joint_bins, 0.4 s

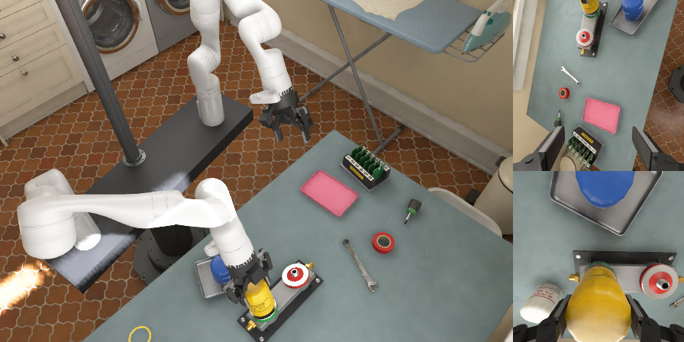R joints -18 53 -69 76 66 72 119, 677 -219 953, 33 -5 -94, 15 99 -1, 67. L joints -1 10 -23 98 6 45 63, 539 162 1079, 45 -16 -88, -90 -7 -44, 85. Camera 943 -514 1960, -38 47 -80, 81 58 -4

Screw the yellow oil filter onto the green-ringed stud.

129 131 130 128 130 126 128 171 128 128 128 128 128 128 128 255
